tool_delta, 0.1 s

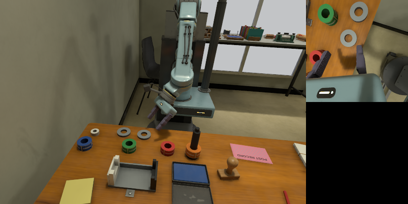R 11 403 598, -58 77 -27, -42 -1 91, 68. Camera 465, 2 49 87, 100 -5 0

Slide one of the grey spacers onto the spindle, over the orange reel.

R500500505
